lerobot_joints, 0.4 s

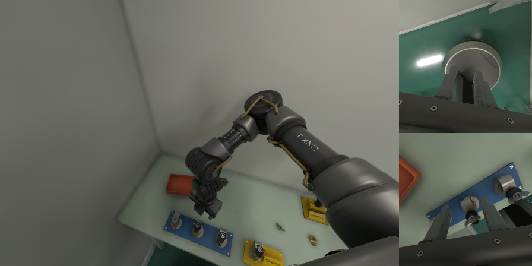R joints 87 7 -117 121 -67 -17 72, 355 -85 122, 1 1 -100, -77 -64 -1, 52. L joints -32 17 -18 135 22 -100 -147, 189 260 18, 0 0 -100, 50 -87 0, 30. Torso joints 826. Base. Camera 132 -17 748, 73 -15 -67, -21 -98 0
{"right_j1.pos": 87.4, "right_j2.pos": 7.0, "right_j3.pos": -117.2, "right_j4.pos": 121.4, "right_j5.pos": -67.2, "right_j6.pos": -16.8, "right_j7.pos": 72.2, "right_grip.pos": 47, "left_j1.pos": -32.3, "left_j2.pos": 16.6, "left_j3.pos": -18.0, "left_j4.pos": 135.0, "left_j5.pos": 21.8, "left_j6.pos": -100.0, "left_j7.pos": -147.4, "left_grip.pos": 27, "t1.pos": 825.6, "forward.pos": 0.0, "left.pos": 0.0, "turn_left.pos": 0.0}

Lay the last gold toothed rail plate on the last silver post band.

{"right_j1.pos": 84.4, "right_j2.pos": 27.0, "right_j3.pos": -120.7, "right_j4.pos": 131.4, "right_j5.pos": -66.9, "right_j6.pos": -25.5, "right_j7.pos": 78.4, "right_grip.pos": 47, "left_j1.pos": -32.3, "left_j2.pos": 16.7, "left_j3.pos": -18.1, "left_j4.pos": 135.0, "left_j5.pos": 21.7, "left_j6.pos": -99.9, "left_j7.pos": -147.2, "left_grip.pos": 27, "t1.pos": 826.1, "forward.pos": 0.0, "left.pos": 0.0, "turn_left.pos": 0.0}
